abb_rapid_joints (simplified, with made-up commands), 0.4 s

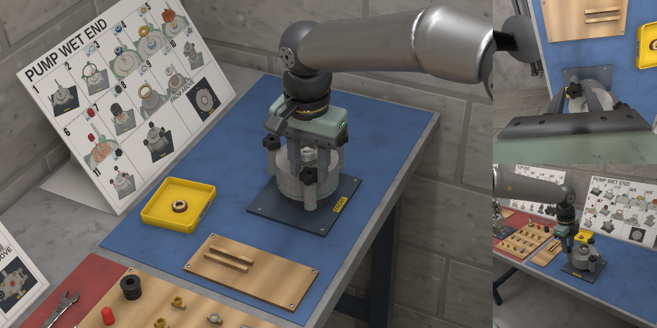R joints 31 14 9 100 -2 66 -111, 472 -187 981, 0 0 -100, 100 0 0, 37. Torso joints 405. Camera 71 607 1714, 43 -65 -62, -87 -49 -8
MoveAbsJ [31.0,13.8,8.9,100.1,-2.1,66.2,-111.3], v10, fine, tool0;
g_MoveTo 37.4;
Set_torso [404.8];

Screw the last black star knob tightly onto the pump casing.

MoveAbsJ [30.9,13.8,8.8,100.2,-2.1,66.2,-111.0], v10, fine, tool0;
g_MoveTo 0.4;
